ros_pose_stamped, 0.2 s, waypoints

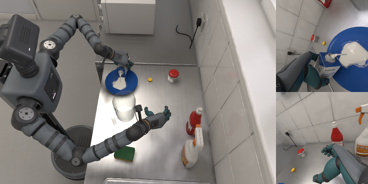R 606 -45 145, -3 82 -58, 100 4 0, 81, tips 15 -1 124, 21 95 126, 4 95 126, -12 95 122, -27 96 106. L 416 291 63, 7 40 -91, -98 17 0, 48, tips 16 -14 125, 24 -77 126, 6 -77 125, -10 -43 56, -22 -42 51. Camera 545 -541 1059, -3 54 -84, 100 5 -1
right_pose: {position: {x: 0.6061, y: -0.0446, z: 0.1449}, orientation: {x: -0.616, y: -0.639, z: -0.319, w: 0.331}}
right_gripper: {position: 0.0807}
right_thumb: {thumb_x: 0.0148, thumb_y: -0.0009, thumb_z: 0.1244}
right_index: {index_x: 0.0215, index_y: 0.0947, index_z: 0.1258}
right_middle: {middle_x: 0.0041, middle_y: 0.0948, middle_z: 0.1256}
right_ring: {ring_x: -0.0124, ring_y: 0.0950, ring_z: 0.1220}
right_little: {little_x: -0.0272, little_y: 0.0955, little_z: 0.1064}
left_pose: {position: {x: 0.4158, y: 0.2908, z: 0.0627}, orientation: {x: -0.628, y: 0.750, z: 0.133, w: 0.158}}
left_gripper: {position: 0.0482}
left_thumb: {thumb_x: 0.0156, thumb_y: -0.0137, thumb_z: 0.1245}
left_index: {index_x: 0.0241, index_y: -0.0768, index_z: 0.1257}
left_middle: {middle_x: 0.0061, middle_y: -0.0770, middle_z: 0.1254}
left_ring: {ring_x: -0.0103, ring_y: -0.0429, ring_z: 0.0560}
left_little: {little_x: -0.0220, little_y: -0.0418, little_z: 0.0510}

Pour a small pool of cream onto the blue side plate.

right_pose: {position: {x: 0.6061, y: -0.0447, z: 0.1449}, orientation: {x: -0.616, y: -0.639, z: -0.320, w: 0.332}}
right_gripper: {position: 0.0805}
right_thumb: {thumb_x: 0.0146, thumb_y: -0.0008, thumb_z: 0.1244}
right_middle: {middle_x: 0.0042, middle_y: 0.0951, middle_z: 0.1255}
right_ring: {ring_x: -0.0124, ring_y: 0.0954, ring_z: 0.1219}
right_little: {little_x: -0.0273, little_y: 0.0960, little_z: 0.1064}
left_pose: {position: {x: 0.4160, y: 0.2909, z: 0.0658}, orientation: {x: -0.631, y: 0.753, z: 0.119, w: 0.141}}
left_gripper: {position: 0.0336}
left_thumb: {thumb_x: 0.0193, thumb_y: -0.0571, thumb_z: 0.1103}
left_index: {index_x: 0.0220, index_y: -0.0533, index_z: 0.1203}
left_middle: {middle_x: 0.0052, middle_y: -0.0534, middle_z: 0.1174}
left_ring: {ring_x: -0.0107, ring_y: -0.0425, ring_z: 0.0556}
left_little: {little_x: -0.0216, little_y: -0.0418, little_z: 0.0510}
